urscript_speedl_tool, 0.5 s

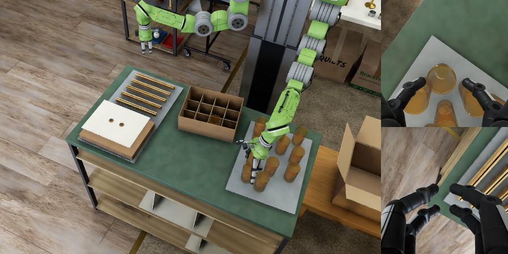R -194 1335 1543, 0 100 0, 20 0 -98, 15, tips 19 -15 146, 18 15 147, -18 15 146, -18 -15 147. L 288 1338 834, -34 94 -6, -21 -1 98, 126, tips 18 98 131, 18 -104 128, -18 -37 147, -18 37 147. Base. Camera 1482, 3 79 61, 100 -3 0

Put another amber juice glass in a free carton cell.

speedl(in_tool([0.000, -0.001, 0.000, 0.00, 0.00, 0.00]), a=5) # right
rq_move(226) # right
set_thumb([0.000, 0.000, 0.000]) # right
set_index([0.000, 0.000, 0.000]) # right
set_middle([0.000, 0.000, 0.000]) # right
set_ring([0.000, 0.000, 0.000]) # right
speedl(in_tool([-0.009, -0.010, 0.001, 0.00, 0.00, 0.00]), a=5) # left
rq_move(0) # left
set_thumb([0.000, 0.000, 0.000]) # left
set_index([0.000, 0.000, 0.000]) # left
set_middle([0.000, 0.000, 0.000]) # left
set_ring([0.000, 0.000, 0.000]) # left
set_base([0.000, 0.000, 0.000])
